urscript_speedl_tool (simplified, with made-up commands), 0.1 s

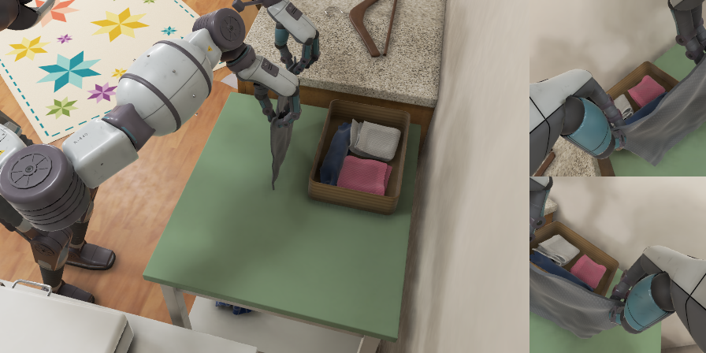R 23 815 882, 0 100 0, 97 0 -23, 0, tips 22 47 152, 31 68 154, 6 67 153. L 72 816 1072, 0 100 0, -92 0 40, 1, tips 21 -46 152, 29 -68 154, 5 -67 153. Camera 1079, 0 76 65, 100 1 0

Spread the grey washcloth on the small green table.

right: speedl(in_tool([0.003, 0.011, 0.000, 0.00, 0.00, 0.00]), a=5)
right: rq_move(255)
right: set_thumb([0.000, 0.000, 0.000])
right: set_index([0.000, 0.000, 0.000])
right: set_middle([0.000, 0.000, 0.000])
left: speedl(in_tool([-0.004, -0.011, 0.000, 0.00, 0.00, 0.00]), a=5)
left: rq_move(255)
left: set_thumb([0.000, 0.000, 0.000])
left: set_index([0.000, 0.000, 0.000])
left: set_middle([0.000, 0.000, 0.000])
